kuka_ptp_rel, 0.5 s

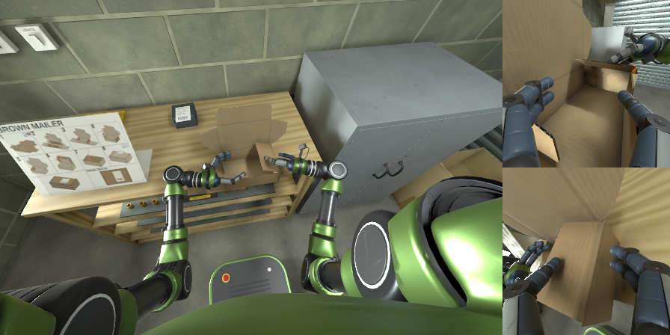R joints 26 -5 114 94 -96 61, 521 -186 91, 71 58 -40, 34 -78 -53, 72, tips 0 -46 145, 12 43 147, -12 43 146. L joints -1 4 98 88 -105 10, 517 -15 90, 42 -90 -5, -91 -42 -7, 94, tips 0 56 145, 12 -55 147, -12 -56 147. Torso joints 521. Base. Head -10 57. Camera 99 -12 694, 54 -9 -84, -17 -99 0

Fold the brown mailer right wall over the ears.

R: PTP_REL {A1 -0.19, A2 3.68, A3 -4.76, A4 -1.12, A5 -2.22, A6 6.49}
R: GRIP(59.4)
R: SET_thumb({thumb_x 0.0, thumb_y 1.3, thumb_z -0.2})
L: GRIP(95.1)
L: SET_thumb({thumb_x 0.0, thumb_y 0.4, thumb_z 1.2})
